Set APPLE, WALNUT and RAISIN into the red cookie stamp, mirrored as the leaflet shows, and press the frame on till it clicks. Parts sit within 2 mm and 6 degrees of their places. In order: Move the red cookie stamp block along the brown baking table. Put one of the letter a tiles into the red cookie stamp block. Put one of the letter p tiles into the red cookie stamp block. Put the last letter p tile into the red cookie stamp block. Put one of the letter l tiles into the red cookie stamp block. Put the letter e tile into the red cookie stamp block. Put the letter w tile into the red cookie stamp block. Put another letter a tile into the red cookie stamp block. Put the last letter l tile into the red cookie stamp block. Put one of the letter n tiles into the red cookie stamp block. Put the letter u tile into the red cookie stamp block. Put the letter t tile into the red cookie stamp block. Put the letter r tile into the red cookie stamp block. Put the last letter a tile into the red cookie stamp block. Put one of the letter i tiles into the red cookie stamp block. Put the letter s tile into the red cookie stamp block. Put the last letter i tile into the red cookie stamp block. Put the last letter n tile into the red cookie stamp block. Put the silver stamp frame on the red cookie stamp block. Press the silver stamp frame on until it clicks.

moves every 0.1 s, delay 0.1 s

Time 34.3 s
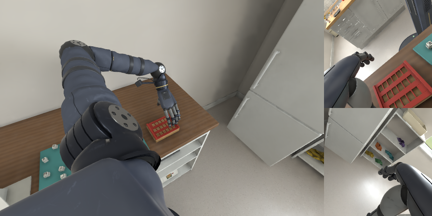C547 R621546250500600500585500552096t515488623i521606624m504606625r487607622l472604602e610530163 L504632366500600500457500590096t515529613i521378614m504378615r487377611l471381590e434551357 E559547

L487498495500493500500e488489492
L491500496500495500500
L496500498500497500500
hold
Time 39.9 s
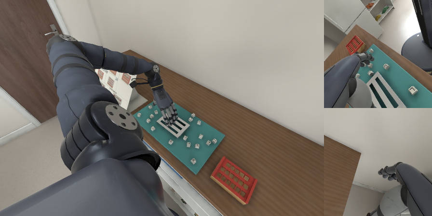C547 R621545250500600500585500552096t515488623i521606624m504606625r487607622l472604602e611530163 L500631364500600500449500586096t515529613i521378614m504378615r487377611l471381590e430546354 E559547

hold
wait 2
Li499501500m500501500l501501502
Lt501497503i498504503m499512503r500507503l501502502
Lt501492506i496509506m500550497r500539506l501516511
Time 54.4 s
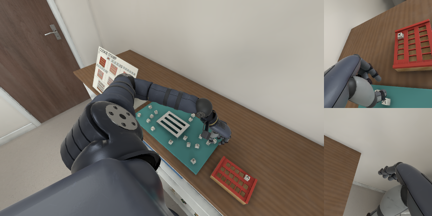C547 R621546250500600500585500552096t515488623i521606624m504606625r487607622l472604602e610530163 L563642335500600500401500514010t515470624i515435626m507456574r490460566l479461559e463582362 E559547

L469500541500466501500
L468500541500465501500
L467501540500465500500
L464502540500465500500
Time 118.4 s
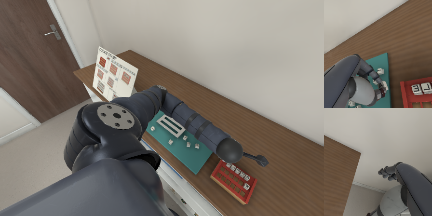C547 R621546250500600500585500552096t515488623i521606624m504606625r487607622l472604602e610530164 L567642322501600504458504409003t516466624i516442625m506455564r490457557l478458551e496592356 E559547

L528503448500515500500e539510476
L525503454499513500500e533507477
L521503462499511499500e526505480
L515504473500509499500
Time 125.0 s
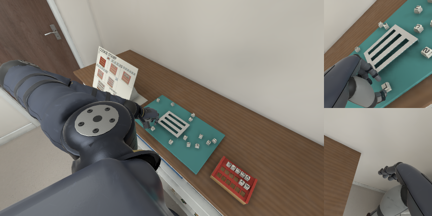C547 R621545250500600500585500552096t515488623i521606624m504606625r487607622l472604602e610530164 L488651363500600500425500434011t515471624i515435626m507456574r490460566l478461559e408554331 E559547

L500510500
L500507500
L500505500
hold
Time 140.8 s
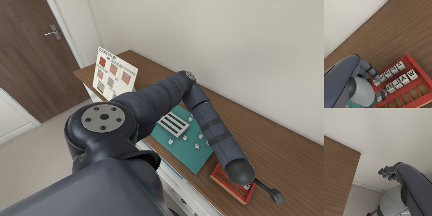C547 R621545250500600500585500552096t515488623i521606624m504606625r487607622l472604602e610530164 L574645304500600500432500427011t515471624i515435625m506457574r490460566l478461560e520574353 E559547

L481498542500494500500e464488522
L477499551500493500500e456484523
L474500556500493500500e447485522
L474501557500493500500e446487517
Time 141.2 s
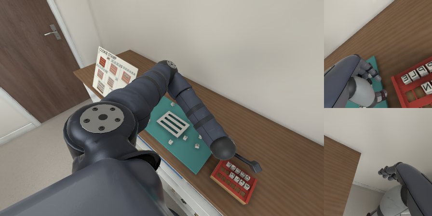C547 R621545250500600500585500552096t515488623i521606624m504606625r487607622l472604602e610530163 L565644324500600500439500421011t515471624i515435625m506457574r490460566l478461560e504569362 E559547

L476504552500494500500e452489511
L479506545500495500500
L485508534500496500500
L490510522500497500500
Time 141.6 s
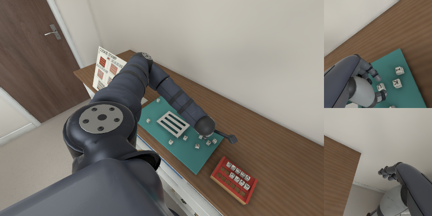C547 R621546250500600500585500552096t515488623i521606624m504606625r487607622l472604602e611530163 L555646346500600500446500416011t515471624i515435625m506457574r490460566l478461560e482565367 E559547

L495509512501498500500
L499506504
L500503500
hold
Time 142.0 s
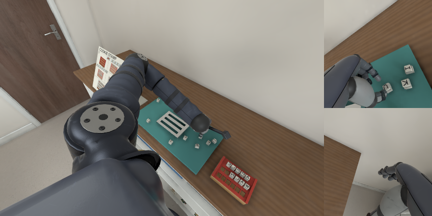C547 R621546250500600500585500552096t515488623i521606624m504606625r487607622l472604602e610530163 L553650351500600500448500415011t515471624i515435625m506457574r490460566l478461560e478566367 E559547

hold
L500505500
L500510500
L500512499499499500500
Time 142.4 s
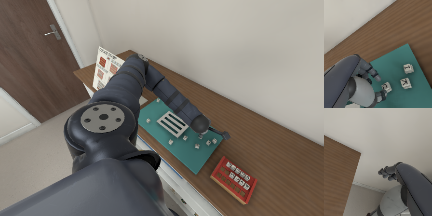C547 R621546250500600500585500552096t515488623i521606624m504606625r487607622l472604602e610530164 L553651351500600500448500415011t515471624i515435625m506457574r490460566l478461560e478566367 E559547

L500510499
L499507500500500500500
L499505500
hold
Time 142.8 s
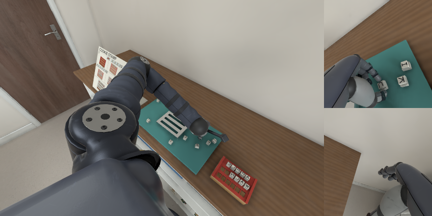C547 R621546250500600500585500552096t515488623i521606624m504606625r487607622l472604602e610530164 L553656350500600500448500414011t515471624i515435625m506457574r490460566l478461560e479568367 E559547

hold
Lt500496500i500502500
Lt500495500i500503500
hold
Lt500495500i500503500
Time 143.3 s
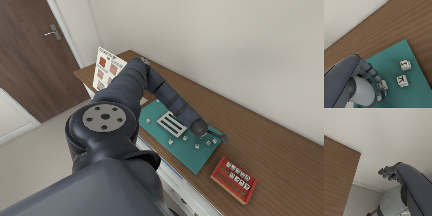C547 R621546250500600500585500552096t515488623i521606624m504606625r487607622l472604602e610530164 L553656350500600500448500414007t515469624i516436625m506457574r490460566l478461560e479569367 E559547

Lt500497499i500502499
Lt500494498i501506498m500500498r500500498l501500498
Lm500500497r500500497
Lt500494498i500506499l501500497
Li500505499m500500497r500500497
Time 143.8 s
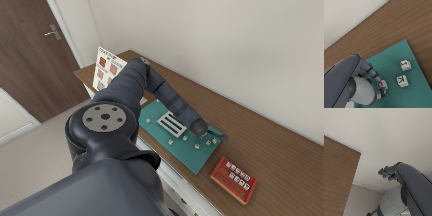C547 R621546250500600500585500552096t515488623i521606624m504606625r487607622l472604602e610530164 L553656350500600500448500414003t515465624i516439624m506456572r490460564l479461558e479569367 E559547

Lm500500497l500500498
Lt501494499i501505499r500499498l500499498
L500499500t501493498i501507498m500500497r500499498
L500491500e501493501
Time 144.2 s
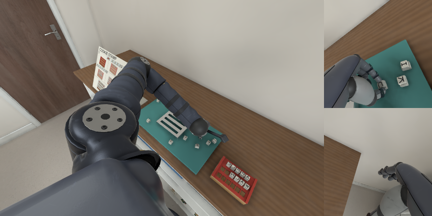C547 R621546250500600500585500552096t515488623i521606624m504606625r487607622l472604602e610530164 L553656350500600500448500414003t515465624i516439625m506456569r490460561l479460556e479569367 E559547

L500481500501500500500t501490497i501509497m500500497r500499497l500499498
L500478500502503499500t501489497i502510497m500500497
L499479499503507498500
L499473497502514498500i502511497m500499498r500499498l500499498
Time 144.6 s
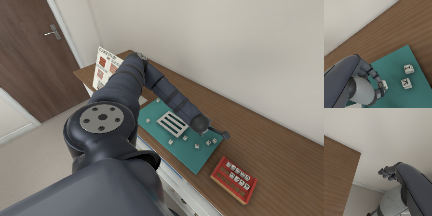C547 R621545250500600500585500552096t515488623i521606624m504606625r487607622l472604602e610530164 L553648350501600502445502416002t515464624i516440625m506456565r490459559l478459553e477565368 E559547

L499466494501522499500
L499463489500529500500
L499464482500534500500t501488496i501512496m500500499r500499498l500500499e468480497
L500468476500536500500
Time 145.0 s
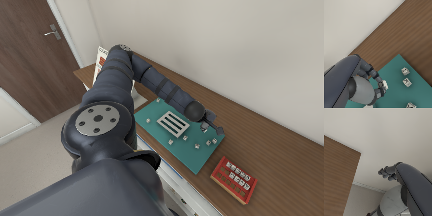C547 R621545250500600500585500552096t515488623i521606624m504606625r487607622l472604602e610530163 L553633347503600502419504442002t515464624i516440625m506455564r490458557l478458552e466558367 E559547

L501474472499537500500
L502481469499537500500
L503485467500536500500
L504490465500536500500
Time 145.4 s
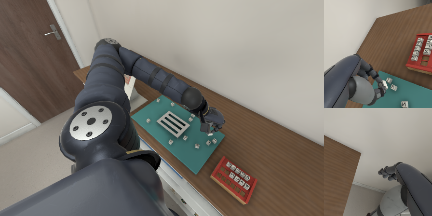C547 R621546250500600500585500552096t515488623i521606624m504606625r487607622l472604602e610530164 L553622334504600501400504494002t515464624i516440625m506455563r490457556l478458551e457553366 E559547

L505495463499536500500e521488503
L505501463499536501500e528488505
L507504464500537501500e535491505
L508508465499537500500e541496503
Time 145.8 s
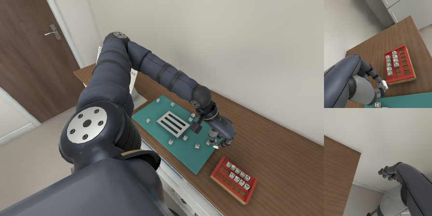C547 R621545250500600500585500552096t515488623i521606624m504606625r487607622l472604602e611530164 L555621317503600499412504548002t515464624i516440625m506455563r490457556l478458551e465549367 E559547

L509510468499536500500
L509513471500536500500
L510515474500537500500
L511517478500537500500
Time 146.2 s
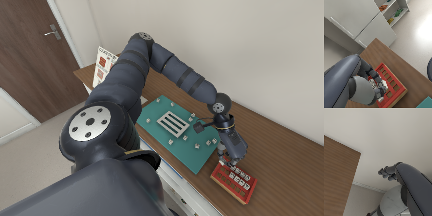C547 R621545250500600500585500552096t515488623i521606624m504606625r487607622l472604602e610530164 L559625304502600497451503587002t515464624i516440625m506455563r490457556l478458551e484549368 E559547

L511518483499536500500e545520489
L512519489499536500500e546517485
L513519494500536499500
L513520500500536499500
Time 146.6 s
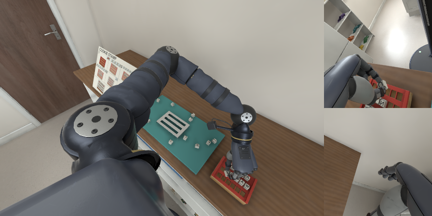C547 R621545250500600500585500552096t515488623i521606624m504606625r487607622l472604602e610530164 L565634297499600496505504600002t515464624i516440625m506455563r490457556l478458551e505558363 E559547

L513519506500536500500
L512517511500532500500e534511478
L511514513501526500500e527506481
L508511512501519500500e518504486
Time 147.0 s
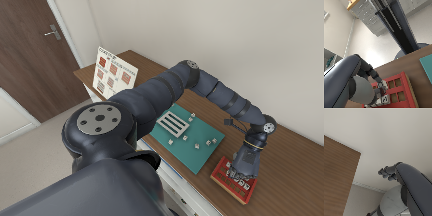C547 R621546250500600500585500552096t515488623i521606624m504606625r487607622l472604602e610530164 L570642300498600496553505584002t515464624i516440625m506455563r490457556l478458551e521565354 E559547

L505508510501513500500
L502505507501507499500
L500503503500503499500
L500502501
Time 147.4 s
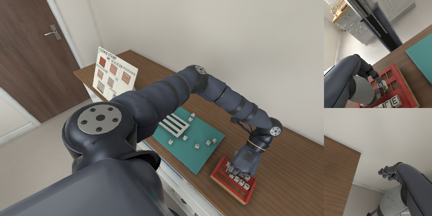C547 R621545250500600500585500552096t515488623i521606624m504606625r487607622l472604602e610530164 L572645304497600497567504574002t515464624i516440625m506455563r490457556l478458551e527567350 E559547

hold
L500500500501500500500
hold
L500500500
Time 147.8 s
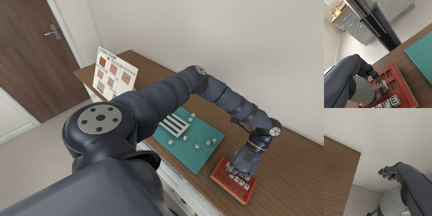C547 R621545250500600500585500552096t515488623i521606624m504606625r487607622l472604602e610530164 L572645304497600497567504574002t515464624i516440625m506455563r490457556l478458551e527567349 E559547

L501504500
L501508500
L501508500
L501507500
